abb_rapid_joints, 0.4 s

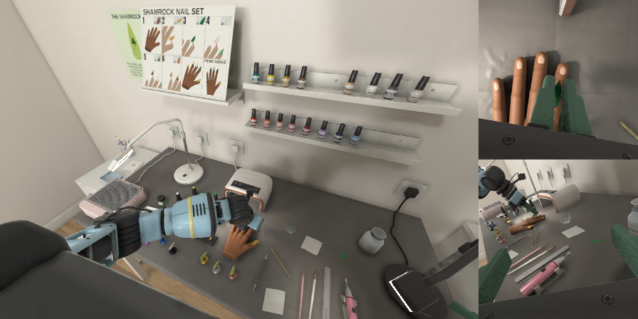R joints -16 47 11 92 -36 61 -102, 345 -384 162, 57 82 -7, 82 -57 -9, 110. L joints 56 27 -71 88 32 -65 -132, 525 116 52, 44 -12 -89, -23 -97 1, 9. Torso joints 504. Base. Head 19 38. Camera 114 27 692, 75 26 -61, 32 -95 0
T_ROB_R: MoveAbsJ [-16.0,47.4,11.0,92.3,-35.5,61.3,-102.1], vmax, fine, tool0;
T_ROB_R: g_MoveTo 110.0;
T_ROB_L: MoveAbsJ [55.9,27.1,-70.7,87.8,31.9,-64.6,-132.3], vmax, fine, tool0;
T_ROB_L: g_MoveTo 9.0;
Set_torso [504.1];
Set_base [0.0,0.0,0.0];
Set_head [18.9,37.8];

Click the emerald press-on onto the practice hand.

T_ROB_R: MoveAbsJ [-15.9,47.4,11.0,92.2,-35.5,61.4,-102.1], vmax, fine, tool0;
T_ROB_L: MoveAbsJ [56.2,26.0,-70.8,86.3,31.8,-64.2,-132.6], vmax, fine, tool0;
T_ROB_L: g_MoveTo 7.0;
Set_base [0.0,0.2,0.0];
Set_head [18.8,37.9];
